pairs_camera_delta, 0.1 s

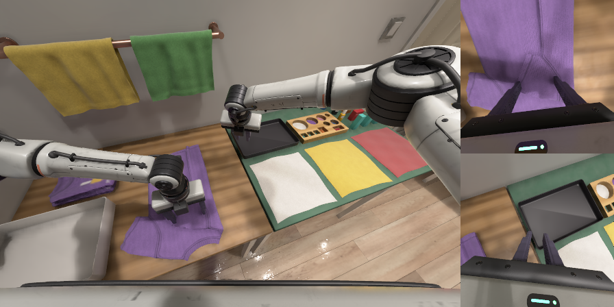R 54 -68 650, 13 27 95, 97 16 -18, 30. L -141 208 528, -3 65 76, 95 -22 22, 88. Base. Head 0 50. Camera 1336, 0 -64 -77

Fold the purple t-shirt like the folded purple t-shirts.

L: position x=-3 y=+1 z=-1 rotation rx=-0.1 ry=-0.3 rz=+0.2 grip=-1 | base forward=+0 left=+0 turn_left=+0.0
